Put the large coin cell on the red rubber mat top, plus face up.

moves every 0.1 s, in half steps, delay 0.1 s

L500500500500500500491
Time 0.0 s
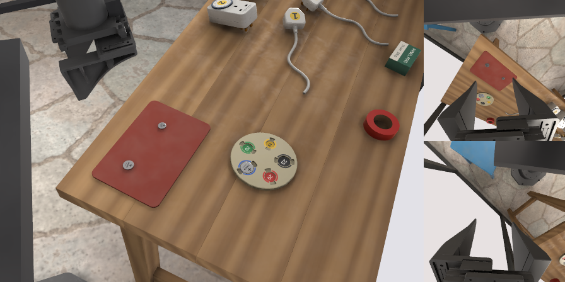C554 R494624223501600501474500596075 L457616362514599497468508594075

L513504497497508496500
L534510495495522493486
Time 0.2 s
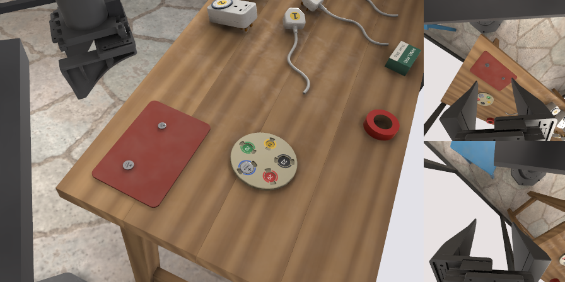C554 R494624223501600501474500596075 L457616362514599497468508595066

L563516492493532487500
L587520489491536486491
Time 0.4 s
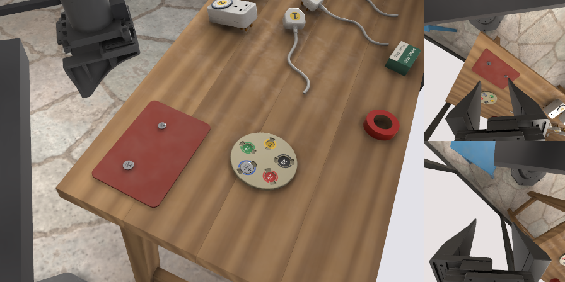C554 R494624223501600501474500596075 L462617361518598494480510597057

L601526487489536486500
L609530489489538486491
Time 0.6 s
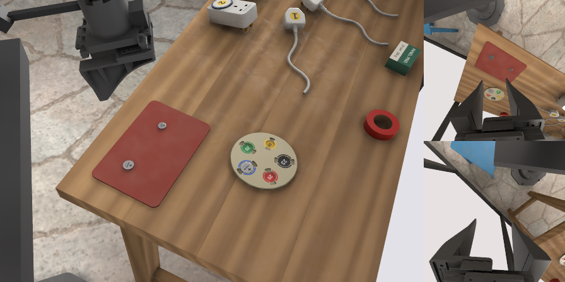C554 R494624223501600501474500596075 L471619359521597490492512599048

L611534490490538484500
L616538485490538484491
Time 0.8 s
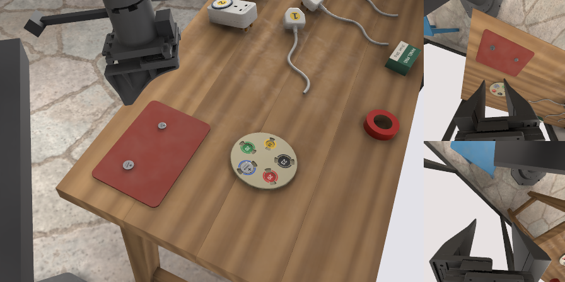C554 R494624223501600501474500596075 L481621359525596486505513599039

L615544483490538484500
L613550482490538484500
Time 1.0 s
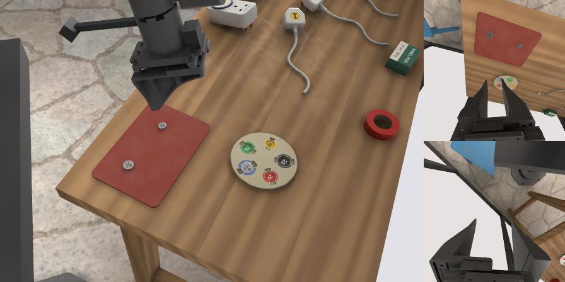C554 R494624223501600501474500596075 L492624357528594482518513597030

L607552485490536484500
L600554489490536484500
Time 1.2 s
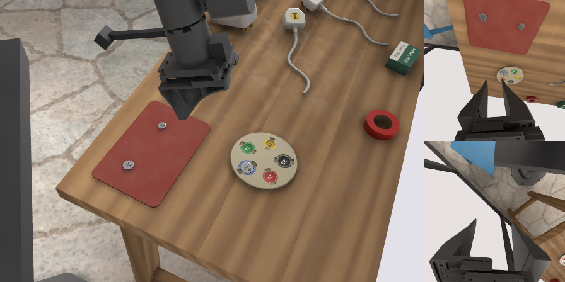C554 R494624223501600501474500596075 L500626356531593478527513595030

L590554490489538483500
L580552489489538483500
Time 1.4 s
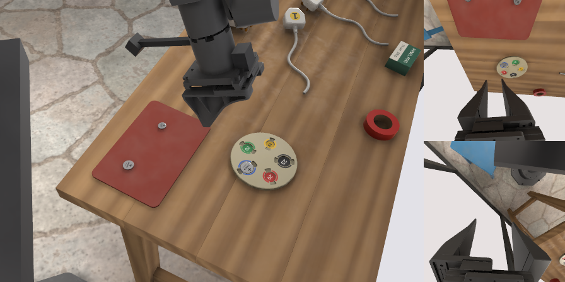C554 R494624223501600501474500596075 L510629355534590474539512591030

L571550489490538484500
L563546492490536484500
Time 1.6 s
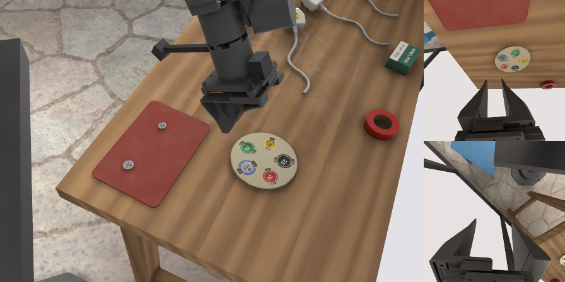C554 R494624223501600501474500596075 L519632353536587467554510584030

L556542493489536483500
L548540493489538481500
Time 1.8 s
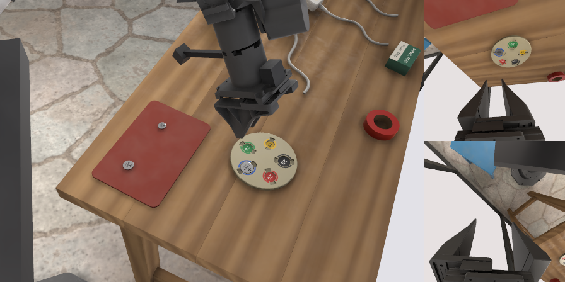C554 R494624223501600501474500596075 L523633353537585463561507579030

L537538494489538481500
L529532497489538483500
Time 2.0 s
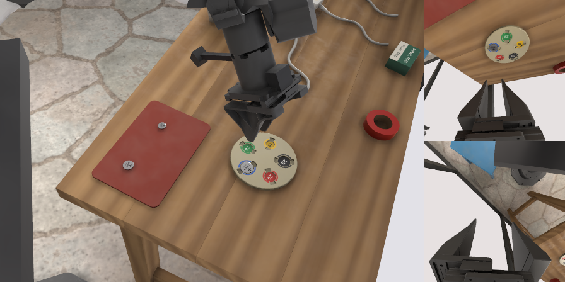C554 R494624223501600501474500596075 L529635352539582457573501568030

L519528498489534486500
L514526498492528485500
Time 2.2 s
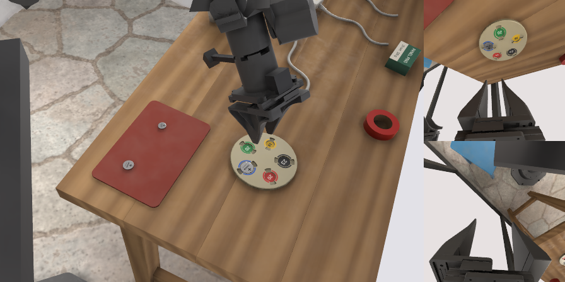C554 R494624223501600501474500596075 L530637352538579452581497559030

L510520498495518488500
L507518499496510494500
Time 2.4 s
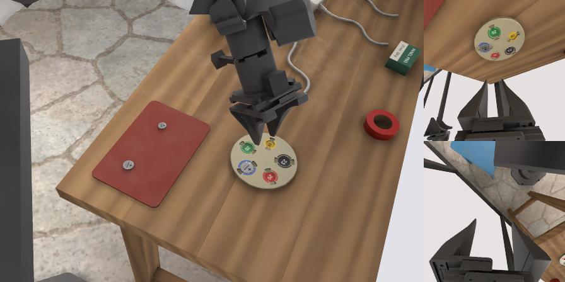C554 R494624223501600501474500596075 L531638352538578450584494554030

hold
hold
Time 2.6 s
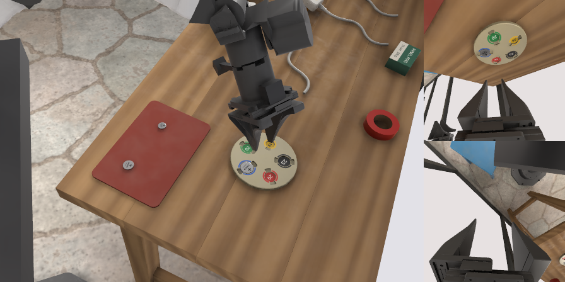C554 R494624223501600501474500596075 L530643352536578449585494552030

hold
L504504500
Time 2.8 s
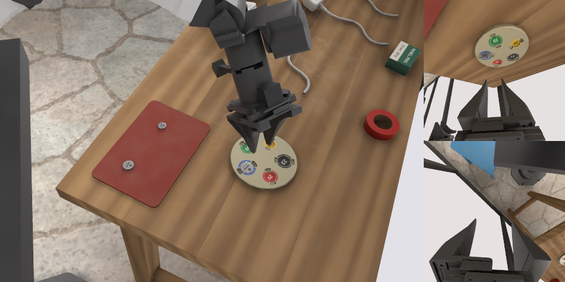C554 R494624223501600501474500596075 L530644353535578449585495552030

hold
L500510500500500500500
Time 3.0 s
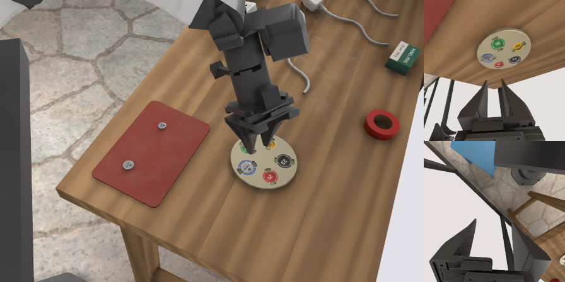C554 R494624223501600501474500596075 L528646353534579449586496552030

L496518500501500503500
L491530500502500505500
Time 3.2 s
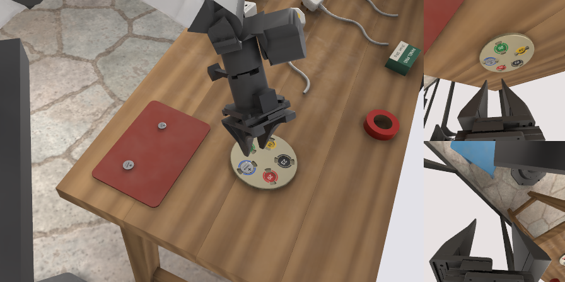C554 R494624223501600501474500596075 L526649353532580450586499552030

L487536500502498505500
L487540500502498505500
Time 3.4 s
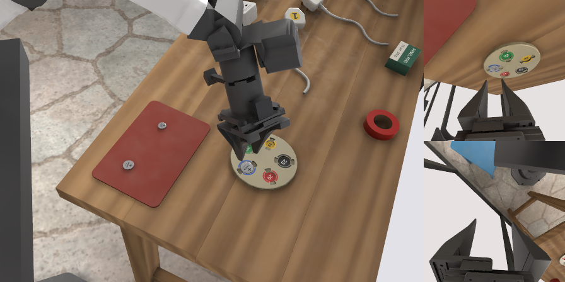C554 R494624223501600501474500596075 L524654353529582450585502552030

L484544501
L491534500
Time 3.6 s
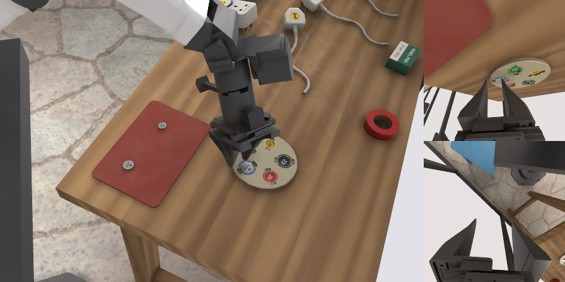C554 R494624223501600501474500596075 L521659354526583451585505553030

L487536500
L480538503503498511500
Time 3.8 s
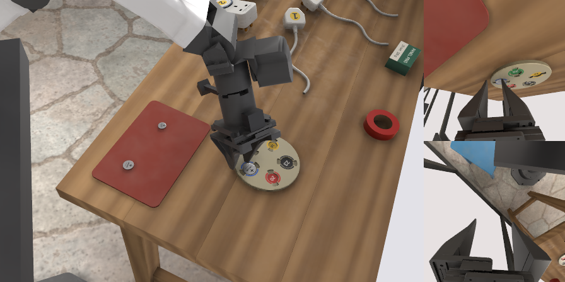C554 R494624223501600501474500596075 L523659353529581449585502552030

L477538506
L478532507
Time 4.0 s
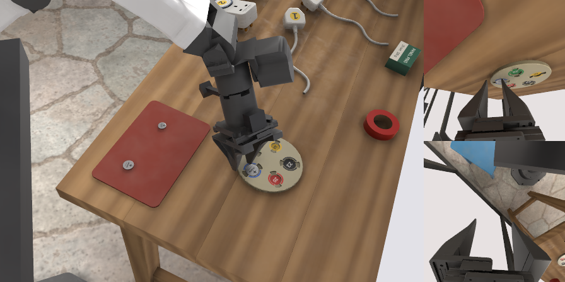C554 R494624223501600501474500596075 L524659352529581449585502552030

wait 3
L488512505504500506500
L500494500500500500500
L503478499498500499500
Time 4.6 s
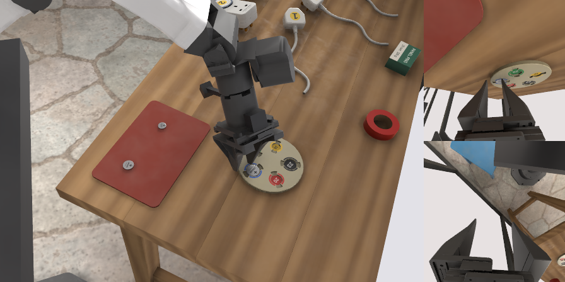C554 R494624223501600501474500596075 L524659352529580448585503552030

L504466500496500498500
L510466498493500496500
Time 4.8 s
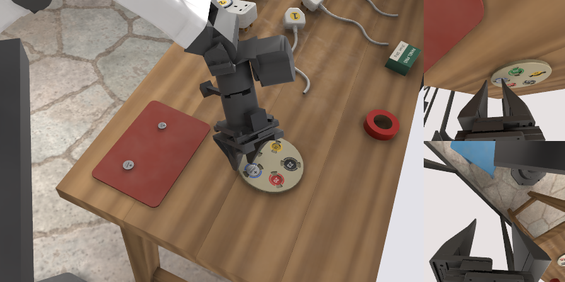C554 R494624223501600501474500596075 L524657352529580448585503552030

L514476498491500495500
L513486500
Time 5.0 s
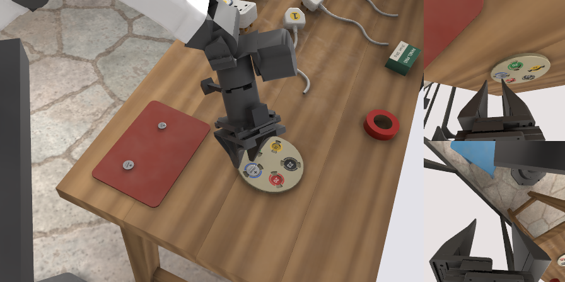C554 R494624223501600501474500596075 L524655352529579445586504552030

L511492501496500495500
L508496502
